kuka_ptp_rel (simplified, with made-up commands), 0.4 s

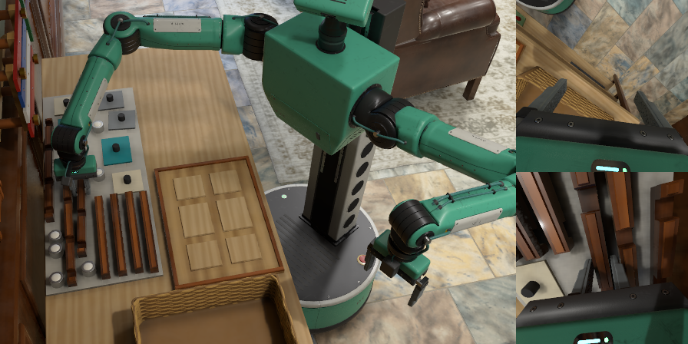R joints 95 42 -111 76 -82 74 -25, 694 -330 808, 0 0 -100, 84 -54 0, 28. L joints 4 104 11 107 108 -99 19, 438 538 1059, 0 0 -100, 0 100 0, 110. Torso joints 542. Base. Camera 1190 824 2195, -49 -46 -74, -72 70 5

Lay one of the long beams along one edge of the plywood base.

R: PTP_REL {A1 0.68, A2 0.29, A3 0.19, A4 0.44, A5 0.15, A6 0.77, A7 0.12}
R: GRIP(0.0)
L: PTP_REL {A1 0.14, A2 -0.08, A3 -0.05, A4 0.04, A5 -0.04, A6 -0.08, A7 0.03}
